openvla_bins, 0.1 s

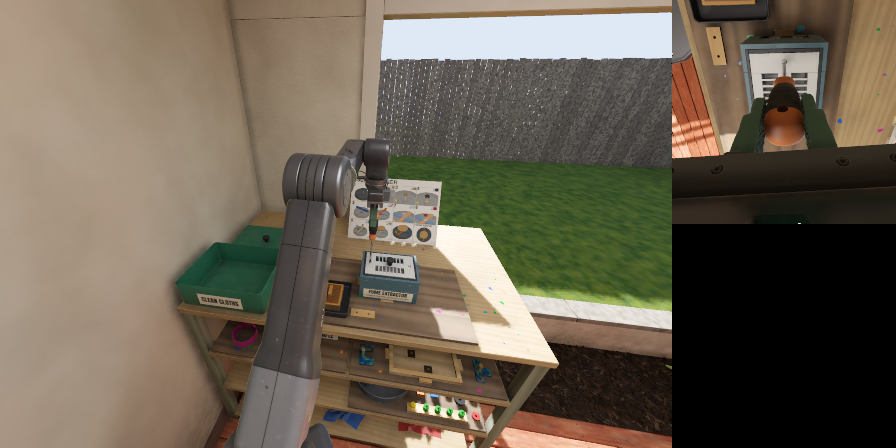R 121 -12 855, 0 86 51, 10 -51 86, 31. Camera 1577, 0 -86 -52

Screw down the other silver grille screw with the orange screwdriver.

128 128 128 129 167 151 49
